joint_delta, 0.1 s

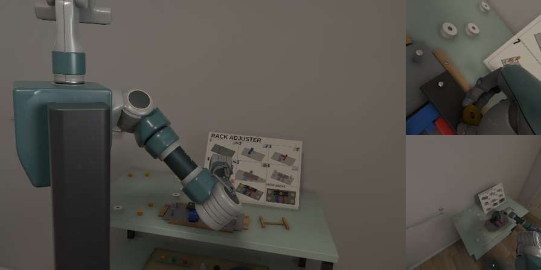R joints -43 28 51 110 57 -58 -14, 245 -521 903, -1 1 -100, 95 -30 -1, 20, tips 17 25 124, 24 59 125, 6 61 125, -10 42 57, -22 41 51. Torso joints 815. Base. Camera -828 109 1478, 85 -47 -23, -47 -88 7

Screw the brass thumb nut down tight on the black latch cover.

R592409489570208415798485t497519495i498490497m500492497r499501499l501499500 T499 B500500500
